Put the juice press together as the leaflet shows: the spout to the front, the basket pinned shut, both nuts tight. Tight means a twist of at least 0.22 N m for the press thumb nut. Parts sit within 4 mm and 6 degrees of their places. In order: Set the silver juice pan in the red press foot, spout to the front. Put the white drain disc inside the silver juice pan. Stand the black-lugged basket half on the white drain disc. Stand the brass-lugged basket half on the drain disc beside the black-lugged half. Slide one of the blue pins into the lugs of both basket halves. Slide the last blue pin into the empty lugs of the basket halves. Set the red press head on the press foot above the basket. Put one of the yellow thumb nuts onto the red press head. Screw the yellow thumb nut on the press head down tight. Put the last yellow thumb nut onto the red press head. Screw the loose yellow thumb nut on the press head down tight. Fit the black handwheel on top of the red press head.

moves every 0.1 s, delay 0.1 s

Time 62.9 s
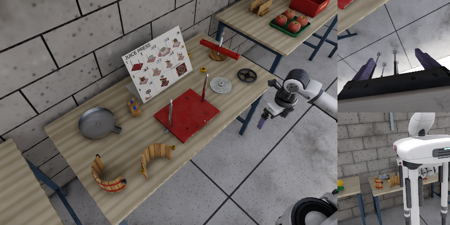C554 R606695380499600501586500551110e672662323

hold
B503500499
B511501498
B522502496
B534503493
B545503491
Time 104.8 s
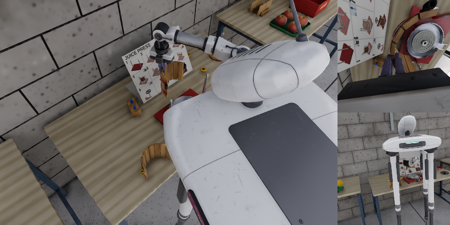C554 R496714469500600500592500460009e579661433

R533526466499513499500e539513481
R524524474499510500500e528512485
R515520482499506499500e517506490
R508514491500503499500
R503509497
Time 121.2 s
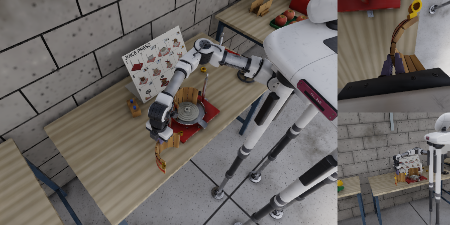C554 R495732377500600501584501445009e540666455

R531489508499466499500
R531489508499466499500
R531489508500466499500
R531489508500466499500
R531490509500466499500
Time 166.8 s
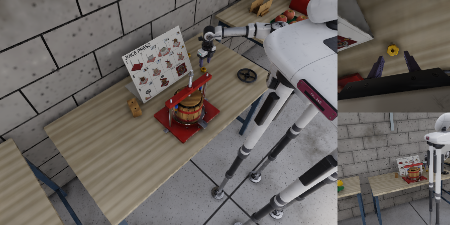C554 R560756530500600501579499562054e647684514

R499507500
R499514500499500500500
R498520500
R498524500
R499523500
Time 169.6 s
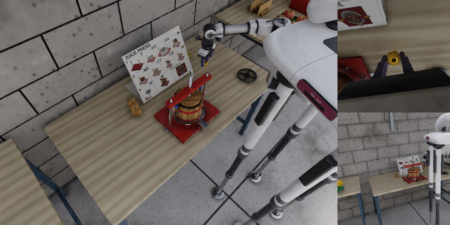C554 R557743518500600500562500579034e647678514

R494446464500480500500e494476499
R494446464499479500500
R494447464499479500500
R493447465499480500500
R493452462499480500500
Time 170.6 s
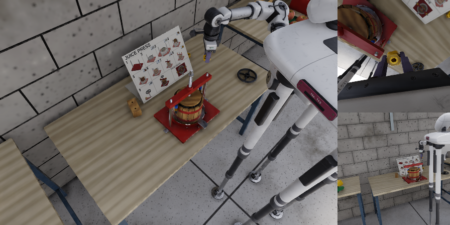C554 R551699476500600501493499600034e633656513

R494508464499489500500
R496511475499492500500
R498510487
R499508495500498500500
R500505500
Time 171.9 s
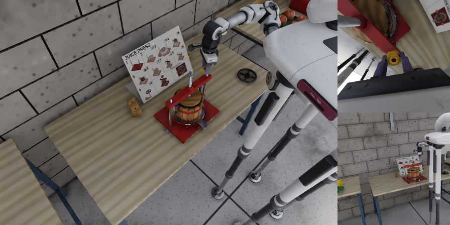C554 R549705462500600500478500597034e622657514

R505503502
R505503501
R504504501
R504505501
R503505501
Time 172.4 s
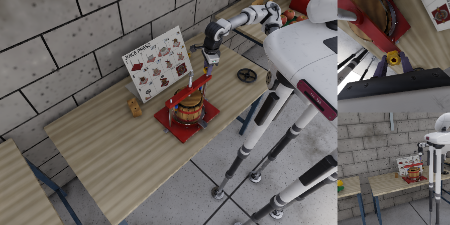C554 R552706463500600500478500597034e625658514

R502506500
R500506500
R500506500
R500506500
R500506500
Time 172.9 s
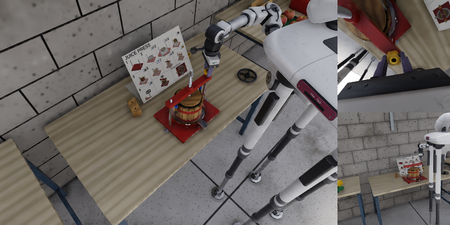C554 R552709463500600500478500597034e626660514

R500506500
R500506500
R500508500
R500500500
hold
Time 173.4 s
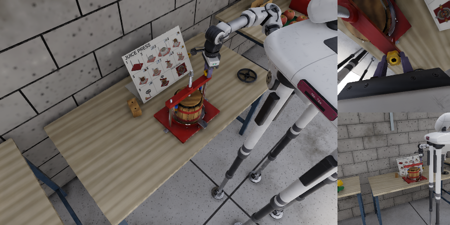C554 R552711463500600500478500597034e626661515

hold
hold
hold
hold
R500500500500524500500
R500500500500549500500
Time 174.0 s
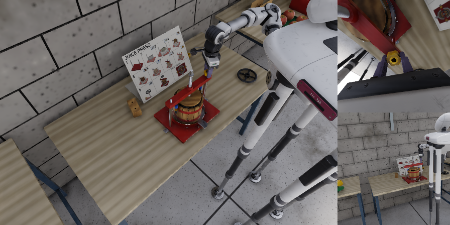C554 R552711463500600500480500598034e626661515

R500500500500561500500
R500500500500561501500
R500500500500562501500e503487495
R500500500500562501500e502496498
R499500500501561501500e499502501
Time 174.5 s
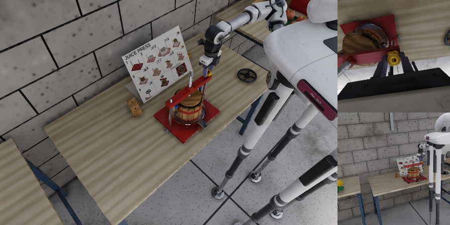C554 R552711463500600500576500565034e628651512

R499500500501561501500e499498499
R499500500501562501500e500500500
R499500500501562500500e499501500
R499500500501562500500e500499500
R499500500501562500500e499498500
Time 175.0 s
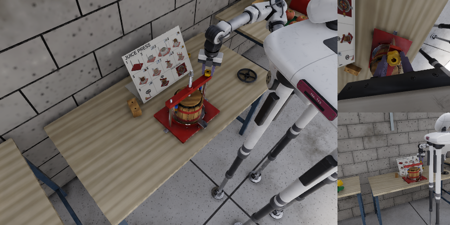C554 R553711463500600499593500463034e629652512

R499500500501562500500e499496499
R499500500501562500500e498503501
R499500500501562500500e498496498
R499500500501561500500e497499499
R499500500501561500500e497496498
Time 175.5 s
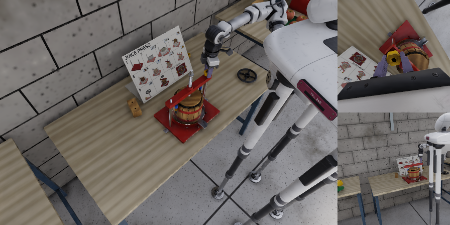C554 R553711463499600499510499401034e629651512

R499500500501562499500e496502501
R499500500501562499500e497495498
R499500500501562499500e497499500
R499500500501562500500e497500500
R499500500501562500500e497500500
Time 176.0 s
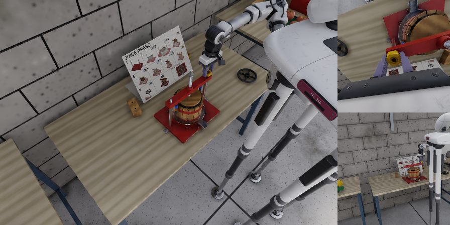C554 R553711463499600499411499455034e629651512

R499500500501561499500e496497499
R499500500500557499500e496499499
R499500500500538500500
hold
hold
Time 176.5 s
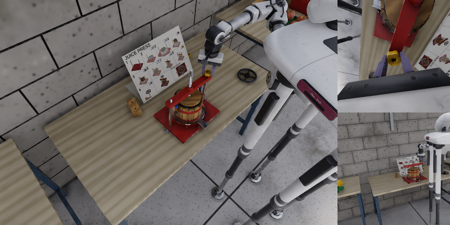C554 R552711463499600500404499529034e629651512

hold
R499500500500500499514
hold
hold
hold
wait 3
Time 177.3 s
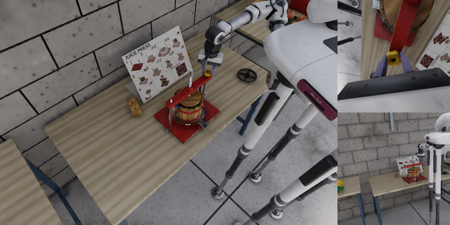C554 R552711463500600500405500530034e629650511

hold
hold
hold
R500500500500487500500
R500500500500464500500e497519507
R500500500500446500500
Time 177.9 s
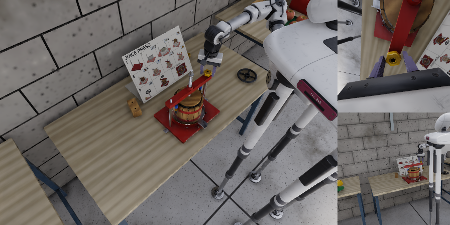C554 R552711463500600500403500524048e628651512

R501501500500439500500
R500500500500438500500e493525506
R500500500500438500500
R500500500500438499500
R500500500500439499500e498507502
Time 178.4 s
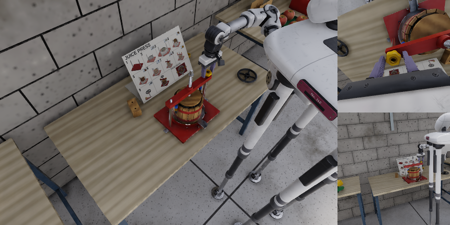C554 R552711463499600500429500429048e625664515

R500500500499439499500e500502501
R500500500499438500500e503495499
R500500500500438500500
R500500500500438500500e501498500
R500500500499438500500e500502500
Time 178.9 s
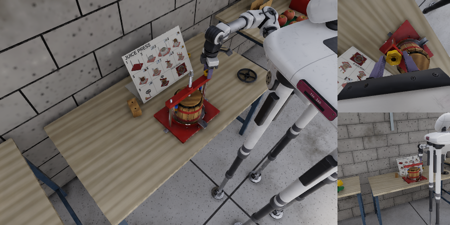C554 R552711463500600500530500405048e624666516

R500500500499439500500e501497499
R500501500500439500500e500500500
R500500500500438500500e499501500
R500500500500438499500e500500501
R500500500500438499500e501499501
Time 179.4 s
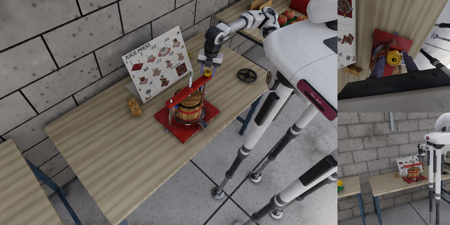C554 R552711463500600500598500483048e624666516

R500500500500439500500e501496499
R500500500499439500500
R500500500499438500500e502499500
R500501500500438499500
R500500500500438500500e500496499
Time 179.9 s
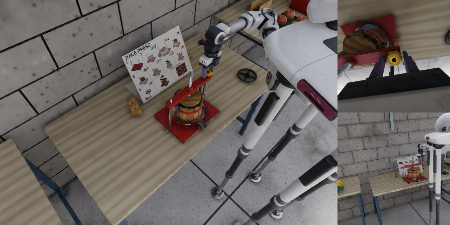C554 R552711463499600499561501579048e624666516

R500500500500438500500e500501500
R500500500500452500500
R500500500500475499500
R500500500
R500500500500499500500
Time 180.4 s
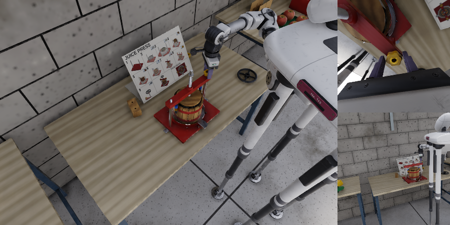C554 R552711463500600500479500598048e624667516

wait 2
R500500500500500500460
R500500500500500500460
R500500500500500500460
hold
R500500500500500500460
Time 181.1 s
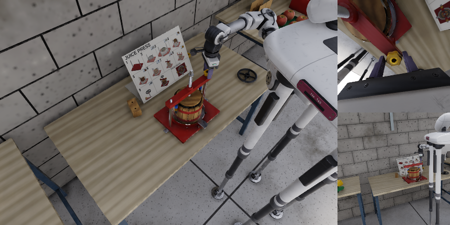C554 R552711463500600500477500597046e624668516

R500500500500500500466
hold
hold
R500500500500513500500
R500500500500537500500
R500500500500555500500
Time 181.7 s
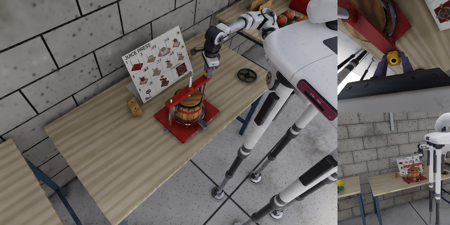C554 R552711463500600500490500599034e624665516

R500500500501561500500
R500500500501561500500
R500500500501561500500e507471492
R500500499501562500500
R500500499501562500500e502486496
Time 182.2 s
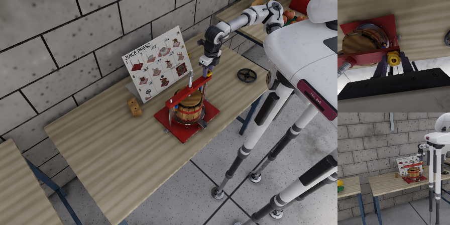C554 R552711463500600499576500566034e627655513

R500500499501562500500e502492498
R500500499501561500500e499500500
R499500499501562500500e499495498
R499500499501562500500e497500500
R499500499501562500500e498499500
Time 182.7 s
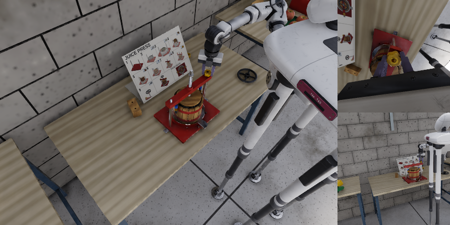C554 R553711463500600499588500453034e629651512

R499500499501561500500e497502501
R498500499501561500500e498496499
R498500499501561500500e497499500
R498500500501562500500e497501500
R498500500501562500500e497501500
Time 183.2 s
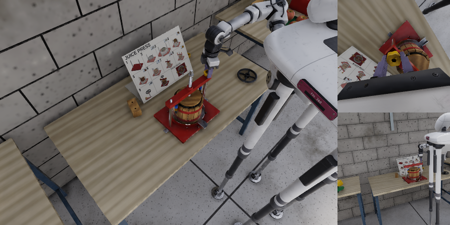C554 R553711463499600499510499401034e629651512

R498500500501562500500e497498499
R498500500501562500500e497497499
R498500501501562500500e496501500
R498500501501561499500e496497499
R499500501501561499500e498501501
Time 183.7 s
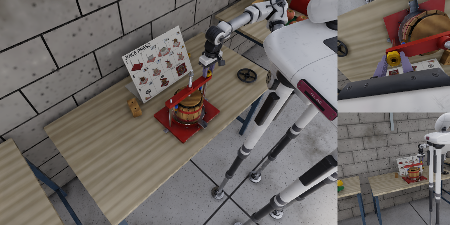C554 R553711463499600499416499445034e629651512

R499500501501562500500e498496498
R499500501501549499500
R499500501501526499500
hold
hold
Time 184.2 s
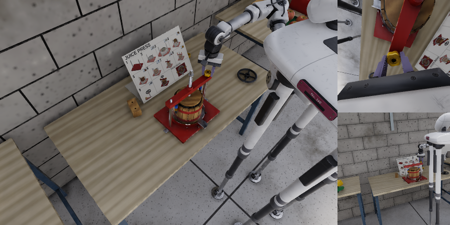C554 R552712463499600499404499529034e629648511

hold
R500500500500500500500
hold
hold
hold
R500500500500500500514
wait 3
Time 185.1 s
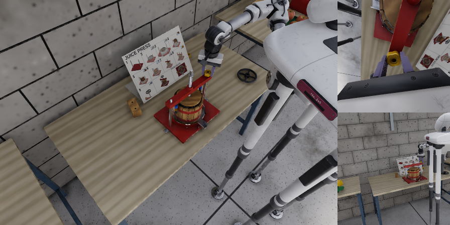C554 R552712463499600499405499530042e629648511

hold
hold
R500500500500490500500
R500500501501468499500
R499500501500448499500
R499500501500440500500e493526508
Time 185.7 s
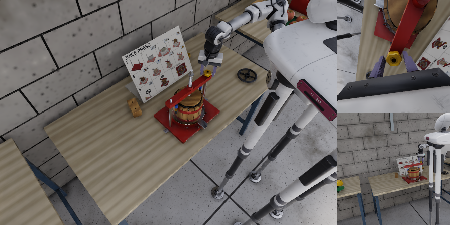C554 R552711463500600500401500512048e629650511

R500500500500439500500
R501500500500438500500e494527507
R500500500500438499500
R500500500500438499500
R500500500500438500500e497508501
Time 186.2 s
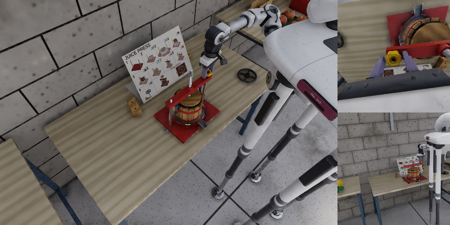C554 R552711463500600500443500418048e625663515

R500500499499438500500
R500500500499439500500e502496499
R500500500499439500500
R500500500500439500500e501495499
R500500500500438500500e499498499
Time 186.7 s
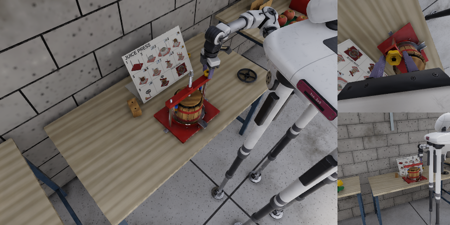C554 R552711463500600500546500411048e625666516

R500500500500438499500e500500501
R500500500500438500500e500501500
R500500500500438500500
R500500500500438500500e501499500
R500501500499439499500e499501500
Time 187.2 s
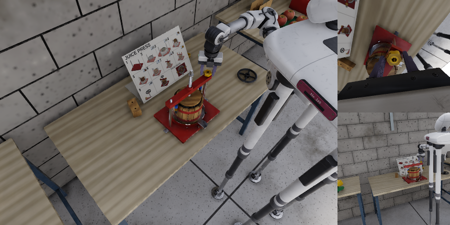C554 R552711463499600500600501500048e624667516

R500500500500439499500e501496500
R500500500500438499500e500501501
R500500500500438500500e501499500
R500500500499438500500e501501500
R500500500499439500500
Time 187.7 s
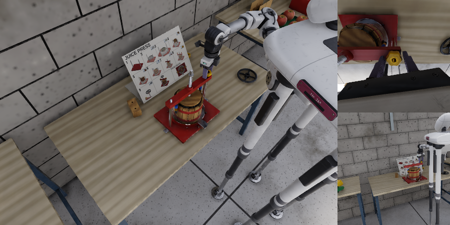C554 R552711463500600500546500589048e624666516

R500500500500448499500
R500500500500470500500
R500500500500489500500
hold
hold
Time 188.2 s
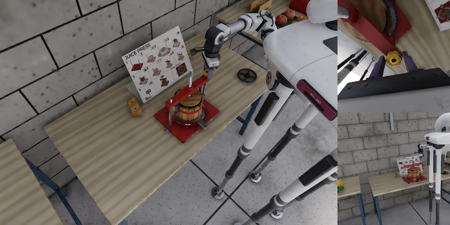C554 R552711463500600500478500597048e623671516

R500500500500501500460
R500500500500500500460
R500500500500500500460
R500500500500500500461
hold
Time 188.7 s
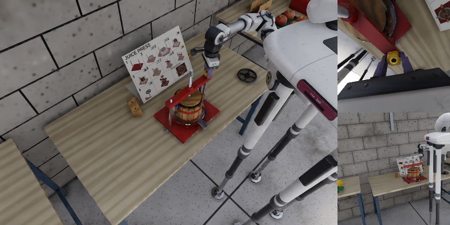C554 R552711463500600500478500597034e623671516

hold
R500500500500509500500
R500500500500532500500
R500500500500552500500
R500500500501560500500e508473496
R500500500501561500500
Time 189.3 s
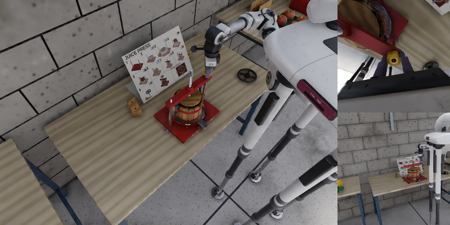C554 R552711463500600500517500599034e624667516

R500500500501562500500
R500500500501562500500
R500500500501562500500
R500500499501561500500e502482494
R500500499501562500500e501489496
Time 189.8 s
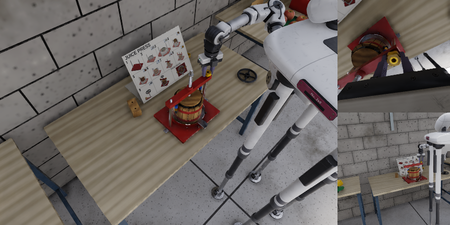C554 R552712463500600499595501531034e628653513

R499500499501562500500e499497499
R499500499501562500500e498497499
R499500499501561500500e497504502
R499500500501561500500e498497499
R499500500501561500500e497500500
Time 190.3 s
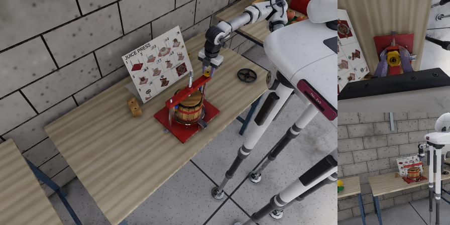C554 R553712463499600499571500430034e629651512

R499500500501562500500e497494497
R498500500501562500500e497500500
R498500500501562500500e498497499
R498500500501562500500e497504502
R499500500501562500500e498497499
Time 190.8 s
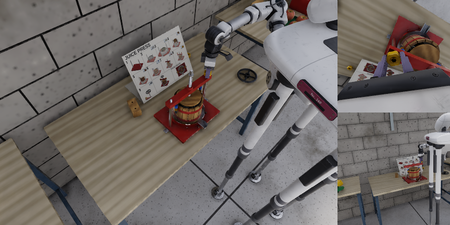C554 R553712463499600499471499404034e629651512

R499500501501561500500e497500500
R499500501501561500500e497501500
R499500501501562500500e497501500
R499500501501562499500e497497499
R499500501501553499500e496500500
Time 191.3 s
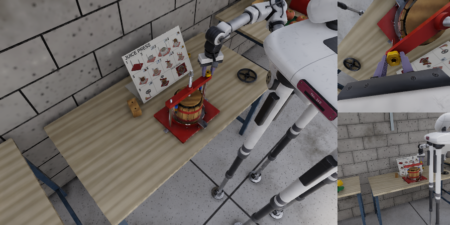C554 R552712463499600500402499481034e629651512

R499500501501531500500
hold
hold
R499500501500500499514
hold
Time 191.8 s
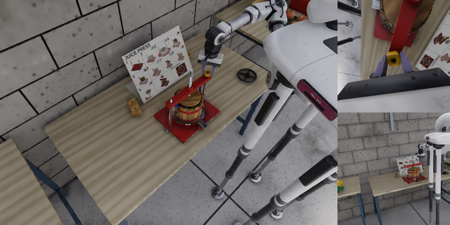C554 R552712463499600500405499530034e629651512

hold
hold
R501500500500498500500
R501499500500480500500
R500500500500457500500e495521507
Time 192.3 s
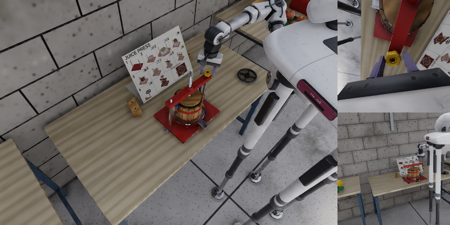C554 R552712463500600500404500529048e628651512

R499500500500442500500
R500501500500438500500
R501500499500438500500e493525505
R500500499500439500500
R500500500500439499500e496510502
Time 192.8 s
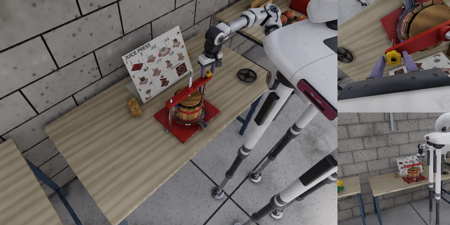C554 R552712463499600500419500441048e626663515

R500500500500438499500e498503501
R500500500500438500500e500500500
R500500500499438500500e501500500
R500500501499439500500e500503500
R500500500500439500500e501499500
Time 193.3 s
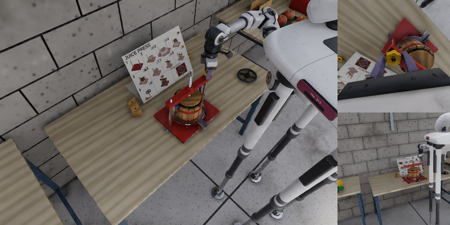C554 R552712463500600500515500401048e624666516

R500500500500438500500
R500500500500438499500e499495499
R500500500499438499500
R500500500499438500500e501497499
R500500500499438500500e501500500
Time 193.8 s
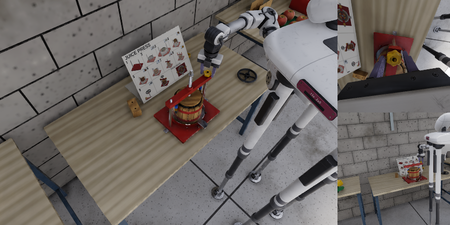C554 R552712463500600500595500468048e624666516

R500500500500439500500e501498500
R500500500500439500500e500500500
R500500500500438500500e498503500
R500500500500438500500e500497499
R500500500499438499500
